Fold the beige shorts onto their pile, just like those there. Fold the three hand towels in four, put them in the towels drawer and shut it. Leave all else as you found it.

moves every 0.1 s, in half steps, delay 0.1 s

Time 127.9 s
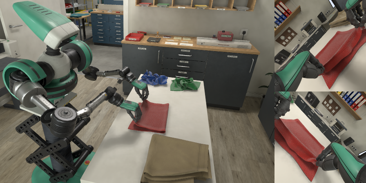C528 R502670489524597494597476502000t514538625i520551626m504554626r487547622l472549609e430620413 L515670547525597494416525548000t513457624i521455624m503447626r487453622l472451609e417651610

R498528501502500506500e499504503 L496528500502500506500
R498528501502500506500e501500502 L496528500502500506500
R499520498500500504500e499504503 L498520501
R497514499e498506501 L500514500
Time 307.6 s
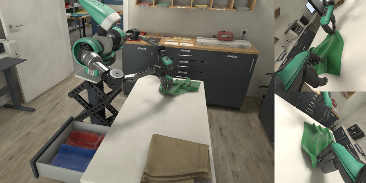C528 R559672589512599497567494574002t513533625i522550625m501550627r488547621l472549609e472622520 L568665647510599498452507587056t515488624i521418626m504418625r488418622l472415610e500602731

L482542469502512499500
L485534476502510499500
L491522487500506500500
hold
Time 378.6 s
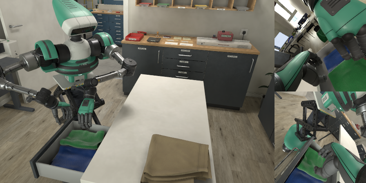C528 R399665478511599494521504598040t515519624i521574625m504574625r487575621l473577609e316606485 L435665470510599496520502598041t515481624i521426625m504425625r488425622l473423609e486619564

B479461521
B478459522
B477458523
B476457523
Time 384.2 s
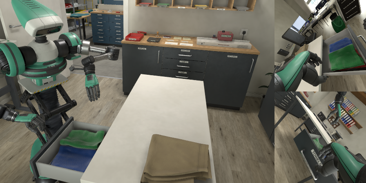C528 R365686480544589490588459522027t515526624i521568625m504568625r487568621l473570609e261647532 L440648515513599496479506598041t515481624i521426625m504425625r488425622l473423609e458611620

R503532505512528482500 L526492548500494500500
R505534504512528482500 L524492549500494500500
R508534505512528482500e524508551 L524494549500492500500
R509532503514526484500e515504535 L524494544500492500500
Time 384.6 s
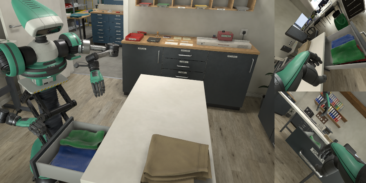C528 R366693481553584487584446499027t515526624i521568625m504568625r487568621l473570609e266650545 L445646525514599496474507596041t515481624i521426625m504425625r488425622l473423609e457609632

R509528503512522485500e511502524 L520496539500494500500
R507524500509518487500e509502518 L514498534500496500500
R504518500506514491500e509502513 L512498526500496500500
R503512501504510495500e504502507 L508498516
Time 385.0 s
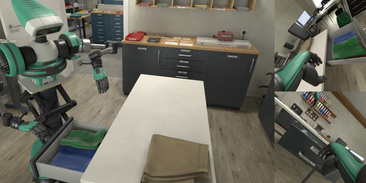C528 R368698482559579486578439483027t515526624i521568625m504568625r487568621l473570609e268650549 L449645533514599497470507595041t515481624i521426625m504425625r488425622l473423609e454607641

R503508501502506496500 L504498509
Re499500498
L501498502
L500500500
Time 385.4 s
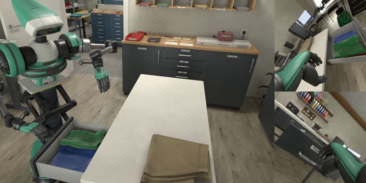C528 R369700482560579485576438481027t515526624i521568625m504568625r487568621l473570609e268650549 L450645534514599497470507595041t515481624i521426625m504425625r488425622l473423609e453607642

hold
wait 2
R504506500
R511512498e498504482
R517520496e496506472
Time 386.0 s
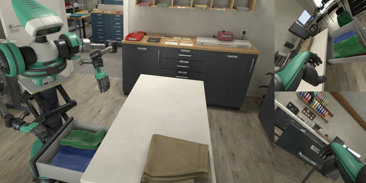C528 R369701482560579485576438481027t515526624i521568625m504568625r487568621l473570609e268651548 L450645534514599497470507595041t515481624i521426625m504425625r488425622l473423609e453607642

R520524494
R523526495
R521528496
R521528496e512516482
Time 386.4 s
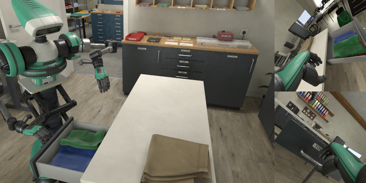C528 R374706480560579485576438481027t515526624i521568625m504568625r487568621l473570609e271654544 L450645534514599497470507595041t515481624i521426625m504425625r488425622l473423609e453607642

R521526496e510514479
R517522496e510512482
R513514499e506508487
R507508500
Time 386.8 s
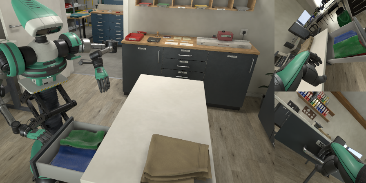C528 R378711480560579485576438481026t515526624i521568625m504566624r487568621l473570609e273657540 L449645534514599497470507595041t515481624i521426625m504425625r488425622l473423609e453607642

R504502500m500503501
Rm500504502
Rm500505502
Rt500503500i500498500m500501502r500498500l500498500
Rt500505500i500496500m500497501r500496500l500495500
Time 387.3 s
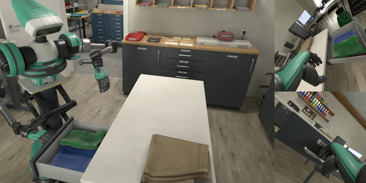C528 R378712480560578485576438481025t515526624i521567625m504564625r487568621l473570609e273657541 L449645534514599497470507595041t515481624i521426625m504425625r488425622l473423609e453607642

Rr500496500
Rt500504500i500496500m500495500r500496500l500496500
Rt500504500i500496500m500495500r500496500l500496500
Rt500504500i500496500m500495500r500496500l500496500
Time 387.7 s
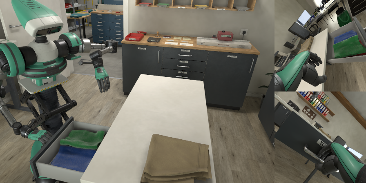C528 R379712480560579485576438481013t515532624i521562625m504559625r487562621l473564609e274657540 L450645534514599497470507595041t515481624i521426625m504425625r488425622l473423609e453607642

Rt500504500i500496500m500495500r500496500l500496500
Rt500504500i500496500m500495500r500496500l500496500
Rt500504500i500496500m500495500r500496500l500496500
Rt500504500i500496500r500496500l500496500
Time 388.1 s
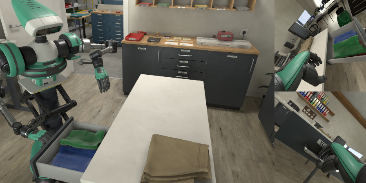C528 R378712480560579485576438481003t515537624i521557625m504552625r487557621l472559609e273657540 L450645534514599497470507595041t515481624i521426625m504425625r488425622l473423609e453607642

Rt500504500i500495500r500496500l500496500
Rt500504500i500495500r500495500l500501500
Rt500501500i500498500r500495500l501499500
Rt501512495i500496497m500497498r500494500
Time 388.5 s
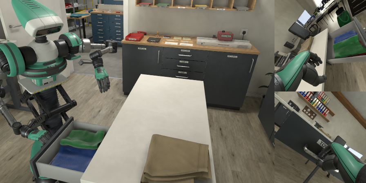C528 R378712480560579485576438481000t515539625i521553626m504551625r487552622l472558609e273657540 L450645534514599497470507595041t515481624i521426625m504425625r488425622l473423609e453607642

Rt503524489i499490495m500494497r501497499
Rt504531484i499486493m500492496r501495498l500497499
Rt504528486r501494497
Rr501495498l500496499
